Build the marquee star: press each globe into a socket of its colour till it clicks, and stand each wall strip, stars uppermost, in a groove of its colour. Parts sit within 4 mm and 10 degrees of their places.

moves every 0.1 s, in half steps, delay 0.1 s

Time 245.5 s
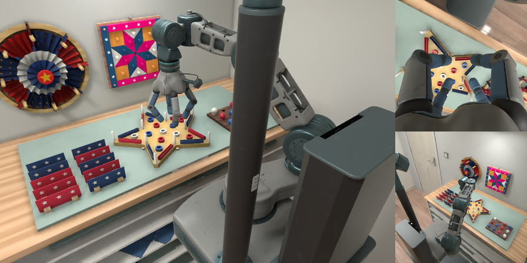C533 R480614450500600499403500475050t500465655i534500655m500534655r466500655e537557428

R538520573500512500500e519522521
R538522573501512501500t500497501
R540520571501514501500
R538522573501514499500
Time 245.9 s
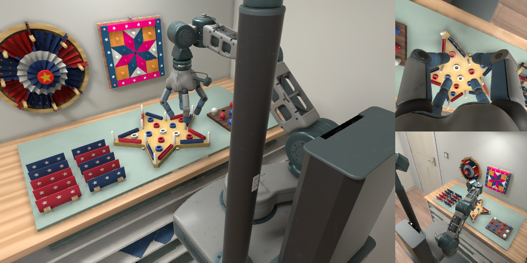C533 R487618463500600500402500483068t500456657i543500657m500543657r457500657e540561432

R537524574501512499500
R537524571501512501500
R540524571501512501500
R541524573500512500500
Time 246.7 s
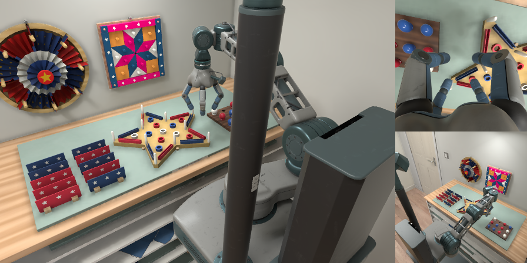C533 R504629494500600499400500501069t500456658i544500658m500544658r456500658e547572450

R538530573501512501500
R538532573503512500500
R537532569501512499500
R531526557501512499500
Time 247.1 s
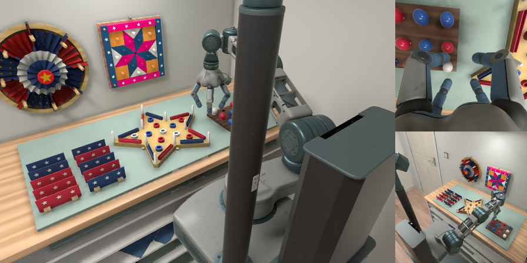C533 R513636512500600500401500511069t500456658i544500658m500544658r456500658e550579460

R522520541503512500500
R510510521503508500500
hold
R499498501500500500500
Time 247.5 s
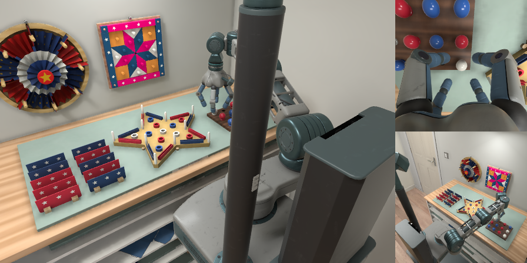C533 R517639519500600500402500518069t500456658i544500658m500544658r456500658e552583465

hold
hold
hold
R500514497t500512500i488500500m500488500r512500500
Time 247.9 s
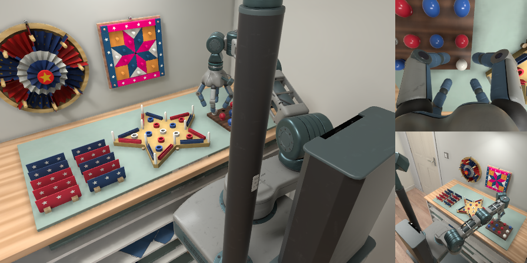C533 R517639519500600500402500518069t500456658i544500658m500544658r456500658e551583465

R500528497
R500530497t500513500i487500500m500487500r513500500
R500520497t500513500i487500500m500487500r513500500
R501512499t500513500i487500500m500487500r513500500
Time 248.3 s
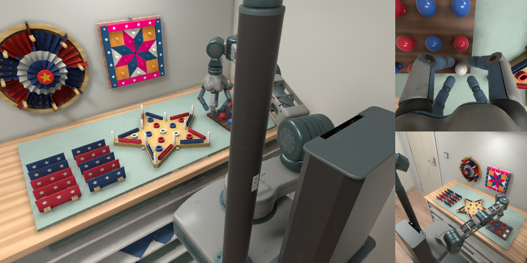C533 R517644519500600500402500518043t500469658i532500658m500532658r468500658e552587465

Rt500503499i496500499m500496499r504500499
Rt500509496i485500494m500485494r515500494
Rt500504499i494500498m500494498r506500498
Rt500513496i483500493m500483493r517500493
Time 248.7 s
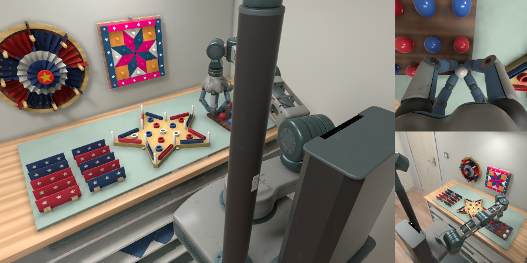C533 R517645519500600500402500518024t500479656i521500656m500521656r479500656e552589465

R500494500t500519491i473500485m500473485r527500485
R499474499t500521488i469500481m500469481r531500481
R496452496t500521488
R478434485
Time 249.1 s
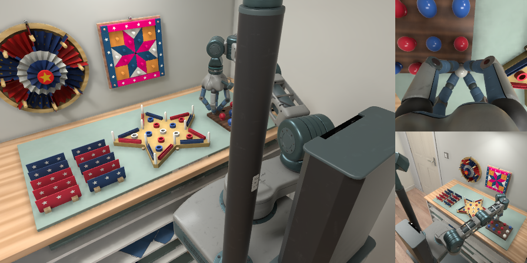C533 R517642518500600500402500518021t500481657i520500657m500520657r480500657e552587465

R458428471
R437444453
R422468442
R415488438
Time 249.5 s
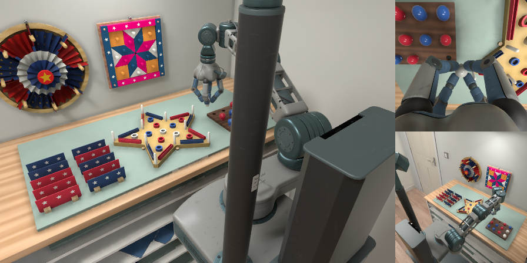C533 R509630513500600500402500518021t500481657i520500657m500520657r480500657e548574461

R414498437
R414500437
R414500437
R414500437
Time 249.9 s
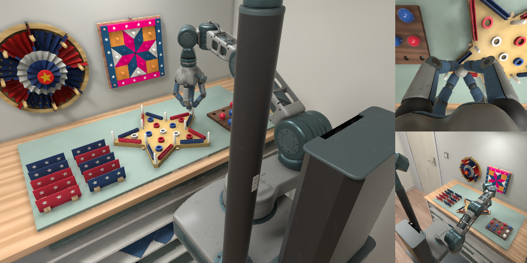C533 R489628498500600500402500518021t500481657i520500657m500520657r480500657e538572455

R414504437
R415512438
R422526442
R445540459
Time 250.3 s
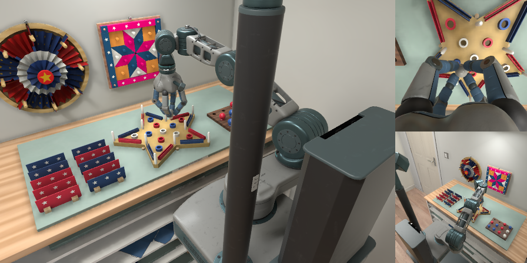C533 R473629486500600500402500518021t500481657i520500657m500520657r480500657e528573451

R471546478
R490532493
hold
hold
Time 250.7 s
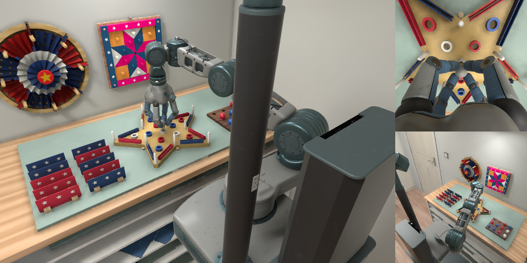C533 R465637480500600500402500518021t500481657i520500657m500520657r480500657e523581449

hold
hold
R501512501
R501524501
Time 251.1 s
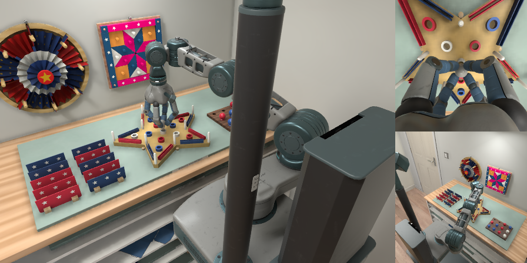C533 R465637480500600500402500518021t500481657i520500657m500520657r480500657e523581449

R501530501
R500530500
R500530500
R500538500
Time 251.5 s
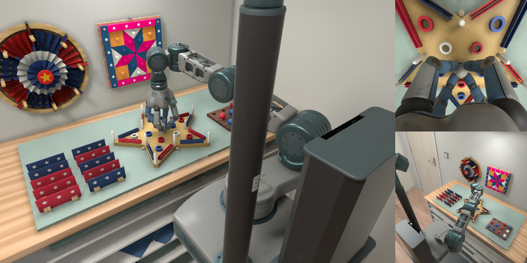C533 R465642480499600501402499518021t500481657i520500656m500520656r480500656e523586449

R501538501
R500534503
R500518503
R501502501
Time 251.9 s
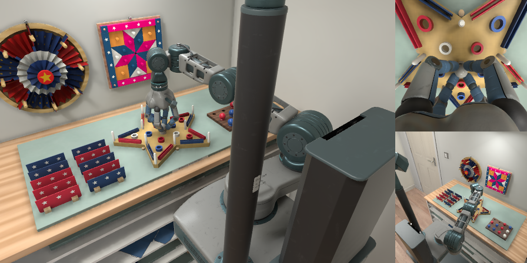C533 R465642480499600501402499518021t500481656i520500656m500520656r480500656e523587449

R501498501
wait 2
Rt500515492i477500487m500477487r523500487
Rt500505497i492500496m500492496r508500496
R500496500t500499500i501500500m500501500r499500500
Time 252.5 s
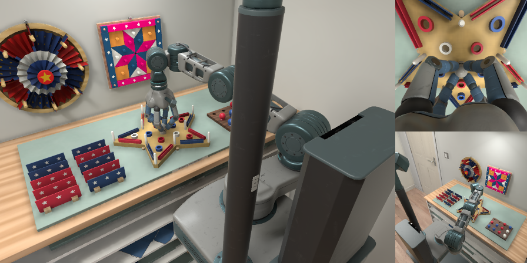C533 R465642480500600500402500518021t500481656i520500656m500520656r480500656e523585449

R501486501t500497500i503500500m500503500r497500500
R509464503t500495500i505500500m500505500r495500500
R520446505t500482500i517500500m500517500r483500500
R550454512t500484501m500515501r484500501
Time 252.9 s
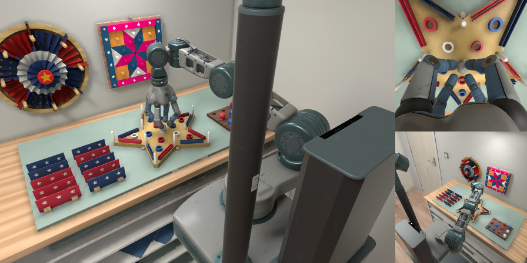C533 R466637480500600500402500518030t500476656i525500657m500525657r476500657e524582449

R580472518i512500501
R599488521
R599496521m500502500
R598500522
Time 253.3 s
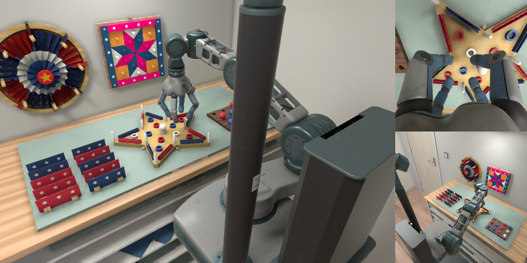C533 R481631484500600500402500518057t500462657i539500657m500538658r462500657e534575447

R598500522
R601500522
R601500522
R601502522
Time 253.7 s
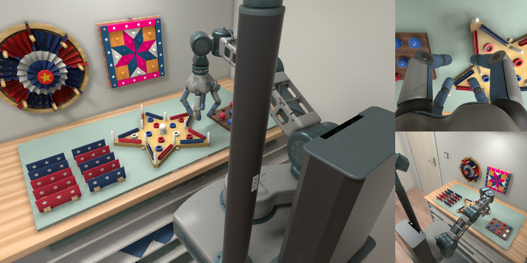C533 R502631488500600500402499518059t500461657i539500658m500539658r462500657e546575444

R598504522e552504483
R598512522
R592520519
R568534516e533534509
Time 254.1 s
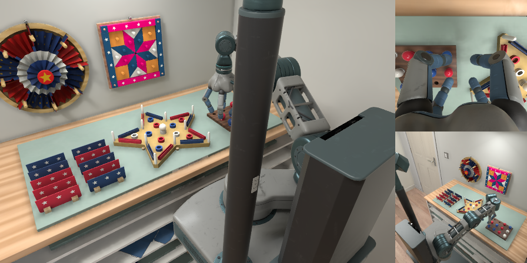C533 R525633493500600500402500518059t500461657i539500658m500539658r462500657e558576442

R540540511e519538515
R517528505e507528507
Re501512501
hold
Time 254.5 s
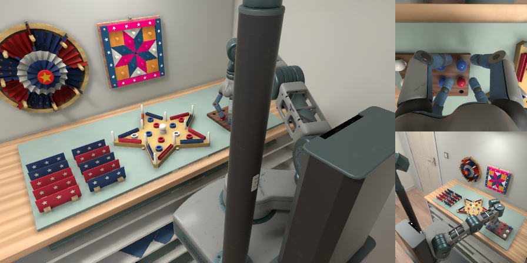C533 R533639496500600500402500518059t500461657i539500658m500539658r462500657e563583444

R499500499
hold
R500500500t500512500i487500500m500488500r512500500
hold
Rt500512500i487500500m500488500r512500500
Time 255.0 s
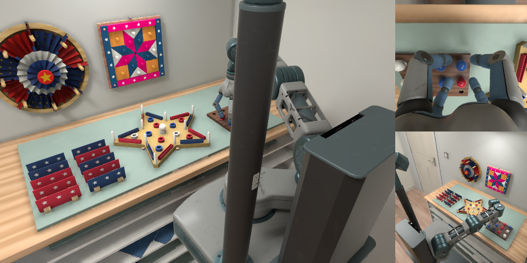C533 R533639495500600500402500518058t500462657i539500658m500539658r462500657e563583443

Rt500511500i488500500m500488500r512500500
Rt500503499i494500498m500495498r505500498
Rt500504498i493500497m500493497r506500497
Rt500510496i485500493m500485494r514500494
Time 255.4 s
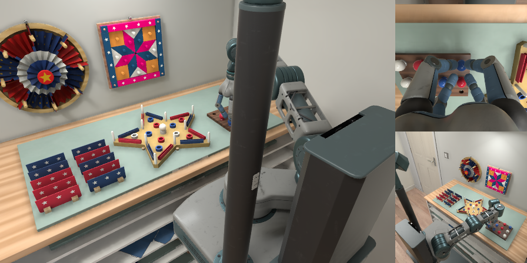C533 R533639496500600500402500518026t500478657i522500658m500523658r478500657e563583444

R500498500t500504499i494500498m500494498r505500498
R499496501t500509496i486500493m500486493r514500493
R499490504499502501500t500514492i479500487m500479487r521500487
R499484507494502503500t500499501i502500502m500501502r498500502
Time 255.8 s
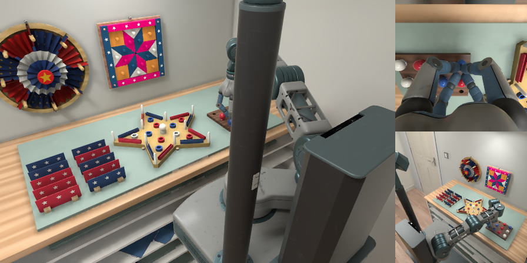C533 R533639496500600500402500518010t500484654i512500653m500513653r487500653e563583444

R499480510493502504500t500496502i503500502m500502502r496500503
R497474511493504504500t500494503i506500503m500505503r493500504e506458508
R497470511492504503500t500498501i501500501m500500501r498500501e503446503
R497466511492506503500t500508497i488500494m500488494r511500494e503442503
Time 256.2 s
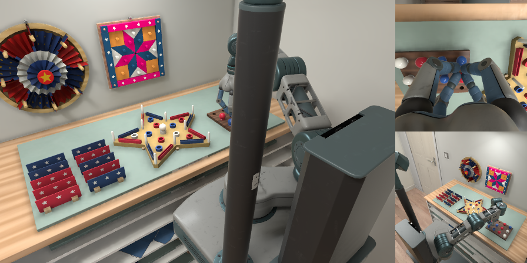C533 R533635498497600495402498520011t500484655i512500654m500514654r486500654e564576446

R497466511493506504500t500516491i477500485m500477485r523500485e504440504
R500468508493506504500t500516491i477500484m500477484r523500485
R500468506493508504500t500493504i510500504m500509504r491500505e498434496
R500474503494508503500t500491505i511500505r489500506e494432486
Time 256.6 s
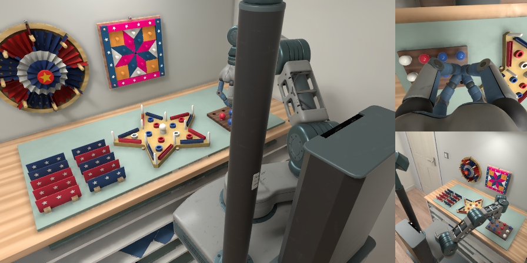C533 R532628499494599489403497524002t500489653i509500652m500510653r491500652e564563447

R501478499496506502500t500492504i511500505m500509504e491436480
R500486497499504501500e487444482
R499496499501502501500i502500501r498500501e483450481
R496504499504500501500e476456479
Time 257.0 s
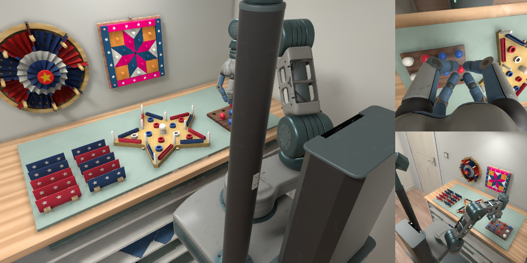C533 R532623500491599486404495529020t500480657i519500657m500519657r481500657e562549444

R494510500507498501500t500501500m500500501e468462478
R493518499510494498500e464470477
R496522496510492496500m500499500e463478475
R500522492510492493500e463482475
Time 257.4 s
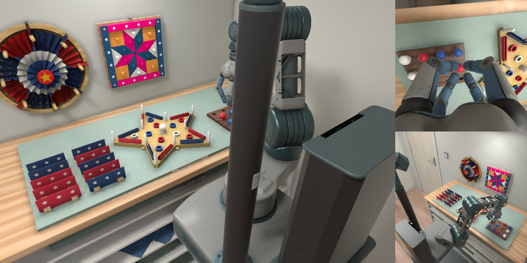C533 R531626500490599491404493527020t500481657i520500657m500520658r480500658e557541440

R501522490510492490500e464486474
R504520487510492490500e467490474
R505516486508494491500e471494475
R505514486504496493500e477496478
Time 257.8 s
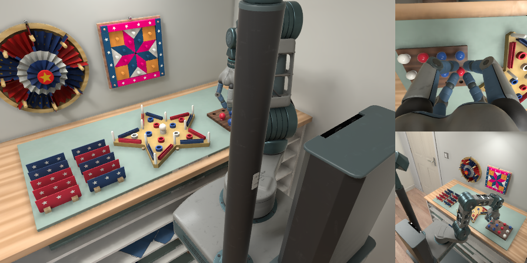C533 R532630498495600497402496521019t500481657i520500657m500519658r480500658e549538434

R504510487503496494500e483498486
R503506491501496496500e490498490
hold
hold
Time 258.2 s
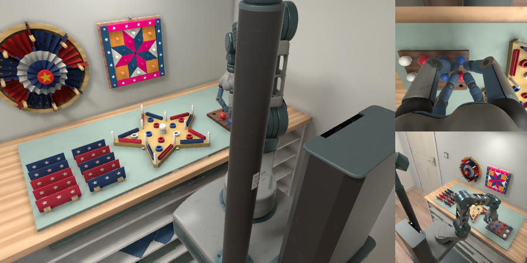C533 R533633495499600500402499518019t500481657i520500657m500519658r480500658e546538431

hold
R499514501t500490500i509500500m500510500r491500500
R499528501500502500500t500480500i520500500m500520500r480500500
R499532501i518500500r482500500
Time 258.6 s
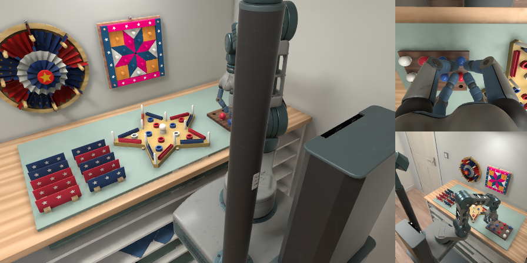C533 R533634495500600500402500518022t500479657i521500657m500520658r479500658e546538431

R500526500
R501514499
R500504500
hold
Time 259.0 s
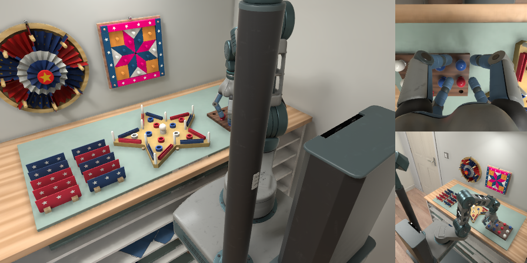C533 R533639495500600500402500518058t500461657i538500657m500538658r462500658e545538434

hold
R500520500t500512500i488500500m500488500r513500500
R500536500
R500532500t500512500i488500500m500487500r513500500
R500516500t500511500i488500500m500488500r512500500
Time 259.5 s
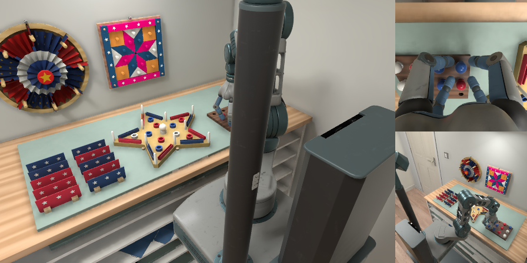C533 R533642495500600500402500518048t500467658i534500658m500534658r466500658e544538436

R501506499t500506498i491500497m500491497r509500497
Rt500504500i496500500m500496500r505500500
Rt500505497i492500496m500491496r509500496
R500492500t500514494i480500490m500480490r520500490
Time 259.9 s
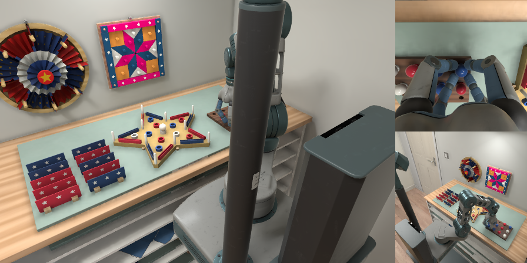C533 R533645495500600500402500518026t500478657i522500657m500522657r478500657e544539438

R499470501t500520489i469500482m500469481r531500481
R493446499t500520489i469500482m500469481r531500481
R469430492500502500500i470500482r530500481
R440428484500506500500
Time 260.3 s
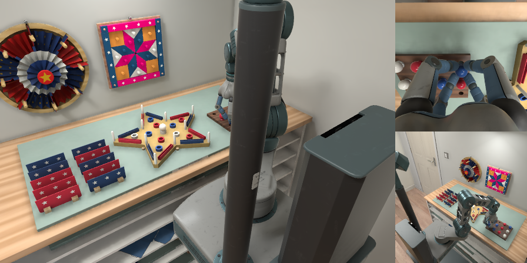C533 R532639495500600500402500519022t500480656i521500657m500521657r480500657e545538434

R413448481500508500500
R395474477499508499500
R388492475499510499500
R386498474500510500500
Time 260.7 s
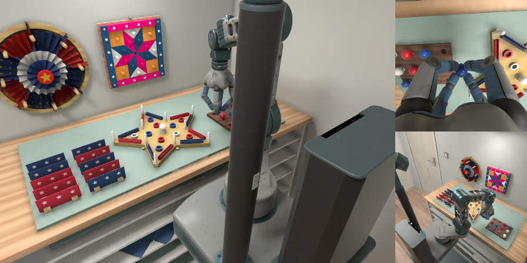C533 R519629492500600500403500523021t500480656i521500657m500521657r480500657e540538428

R388500473499508501500
R389500474499508501500
R389502474500508500500
R389500474501508501500
